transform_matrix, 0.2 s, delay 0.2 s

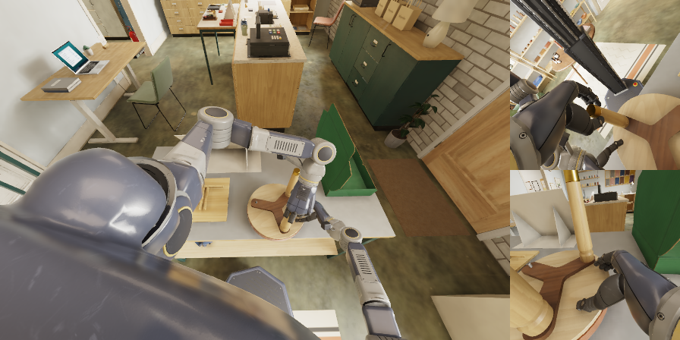R 481 30 77, -16 69 -70, 91 38 16, 84, tips 22 -1 125, 21 98 126, 4 98 125, -9 99 121, -28 99 105. L 376 55 255, 0 -1 -100, 99 12 0, 19, tips 17 -30 124, 24 -64 125, 6 -65 125, -10 -42 56, -22 -42 51. Base. Head 32 54. Camera 118 39 827, 49 31 -82, 53 -85 -1
right matrix: -0.379 0.911 -0.163 0.481 0.613 0.379 0.693 0.030 0.694 0.163 -0.702 0.077; gripper: 0.084; thumb: 0.022 -0.001 0.125; index: 0.021 0.098 0.126; middle: 0.004 0.098 0.125; ring: -0.009 0.099 0.121; little: -0.028 0.099 0.105
left matrix: -0.122 0.993 0.000 0.376 0.993 0.122 -0.008 0.055 -0.008 -0.001 -1.000 0.255; gripper: 0.019; thumb: 0.017 -0.030 0.124; index: 0.024 -0.064 0.125; middle: 0.006 -0.065 0.125; ring: -0.010 -0.042 0.056; little: -0.022 -0.042 0.051
base: 0.000 0.000 0.000
head: 0.557 0.941

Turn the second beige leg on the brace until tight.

right matrix: -0.375 0.911 -0.173 0.477 0.616 0.384 0.688 0.031 0.693 0.151 -0.705 0.068; gripper: 0.086; thumb: 0.015 -0.004 0.125; index: 0.021 0.097 0.126; ring: -0.012 0.098 0.122
left matrix: 0.548 0.836 0.003 0.375 0.836 -0.548 0.001 0.054 0.002 0.002 -1.000 0.255; gripper: 0.004; thumb: 0.016 -0.052 0.116; index: 0.022 -0.054 0.122; middle: 0.006 -0.054 0.121
head: 0.556 0.941
